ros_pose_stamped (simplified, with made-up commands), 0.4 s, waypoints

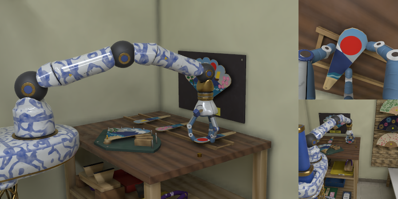R 639 -265 29, 0 -1 -100, 8 100 -1, 72, tips 0 -37 147, 40 25 146, -40 25 146. Base. Camera -391 -1358 473, 56 80 -19, 82 -58 -3
pose: {position: {x: 0.6395, y: -0.2647, z: 0.0289}, orientation: {x: 0.042, y: 0.999, z: -0.007, w: 0.000}}
gripper: {position: 0.0716}
thumb: {thumb_x: 0.0000, thumb_y: -0.0369, thumb_z: 0.1467}
index: {index_x: 0.0404, index_y: 0.0251, index_z: 0.1460}
middle: {middle_x: -0.0401, middle_y: 0.0246, middle_z: 0.1463}
base: {forward: 0.0000, left: 0.0000, turn_left: 0.000}

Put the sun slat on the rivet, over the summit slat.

pose: {position: {x: 0.6174, y: -0.2475, z: 0.0678}, orientation: {x: 0.042, y: 0.999, z: -0.007, w: 0.000}}
gripper: {position: 0.0678}
thumb: {thumb_x: 0.0000, thumb_y: -0.0329, thumb_z: 0.1460}
index: {index_x: 0.0401, index_y: 0.0231, index_z: 0.1460}
middle: {middle_x: -0.0394, middle_y: 0.0233, middle_z: 0.1463}
base: {forward: -0.0001, left: 0.0000, turn_left: 0.000}
